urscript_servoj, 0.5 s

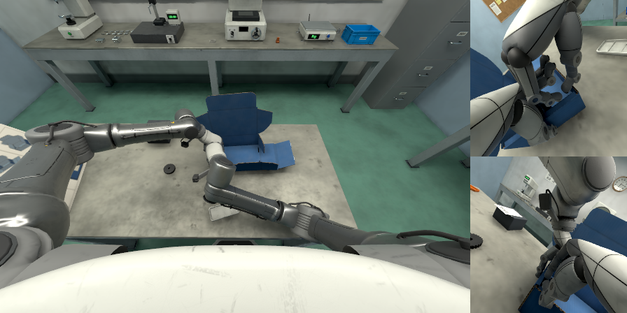R joints 22 6 -64 107 -24 -79 60, 511 104 84, 29 10 -95, 92 24 31, 0, tips 17 35 121, 20 56 124, 7 47 79, -11 43 71. L joints 55 47 -75 104 82 -49 -30, 563 106 35, 1 10 -100, 2 100 10, 6, tips 16 -37 134, 25 -59 134, 6 -59 133, -11 -46 57. Torso joints 790. Base. Head 0 56. Camera 122 1 677, 56 0 -83, 0 -100 0
servoj([0.3795, 0.1133, -1.1229, 1.8659, -0.4167, -1.3709, 1.0403]) # right
rq_move(254) # right
set_thumb([0.017, 0.035, 0.121]) # right
set_index([0.020, 0.056, 0.124]) # right
set_middle([0.007, 0.047, 0.079]) # right
set_ring([-0.011, 0.043, 0.071]) # right
servoj([0.9596, 0.8229, -1.3097, 1.8075, 1.4227, -0.8482, -0.5241]) # left
rq_move(241) # left
set_thumb([0.016, -0.037, 0.134]) # left
set_index([0.025, -0.059, 0.134]) # left
set_middle([0.006, -0.059, 0.133]) # left
set_ring([-0.011, -0.046, 0.057]) # left
set_torso([0.790])
set_base([0.000, 0.000, 0.0000])
set_head([0.0006, 0.9776])

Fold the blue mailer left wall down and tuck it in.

servoj([0.3695, 0.1219, -1.1209, 1.8201, -0.4098, -1.3214, 1.0557]) # right
rq_move(255) # right
set_thumb([0.018, 0.040, 0.122]) # right
set_middle([0.007, 0.047, 0.080]) # right
set_ring([-0.011, 0.043, 0.072]) # right
servoj([0.9512, 0.8173, -1.3093, 1.7901, 1.4384, -0.8399, -0.5490]) # left
rq_move(255) # left
set_thumb([0.017, -0.050, 0.130]) # left
set_index([0.024, -0.057, 0.133]) # left
set_middle([0.006, -0.058, 0.133]) # left
set_ring([-0.011, -0.046, 0.060]) # left
set_torso([0.788])
set_base([0.000, 0.000, -0.0002])
